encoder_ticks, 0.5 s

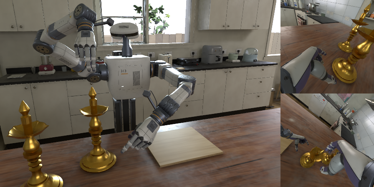R joints -34 133 66 93 100 -83 47, 546 -260 390, 0 -1 -100, 99 -10 0, 60, tips 15 9 124, 24 84 125, 7 84 125, -10 40 66, -21 39 60. L joints 83 6 -86 52 118 -40 17, 668 -157 100, -34 -65 -68, -89 46 0, 65, tips 15 8 124, 15 -101 125, 6 -44 75, -10 -41 66, -22 -39 59. Torso joints 667. Base. Camera 1337 -302 505, -92 28 -29, 29 96 -2
1664,3562,2801,3106,3185,1106,2583,60,15,9,124,24,84,125,7,84,125,-10,40,66,-21,39,60,2992,2117,1064,2636,3396,1598,2238,65,15,8,124,15,-101,125,6,-44,75,-10,-41,66,-22,-39,59,667,0,0,2048

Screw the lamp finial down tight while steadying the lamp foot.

1667,3563,2802,3106,3187,1103,2584,60,15,9,124,23,84,125,7,84,125,-10,40,66,-21,39,59,2992,2117,1064,2636,3396,1598,2238,65,15,8,124,15,-101,125,6,-44,75,-10,-41,65,-21,-39,59,667,0,0,2048
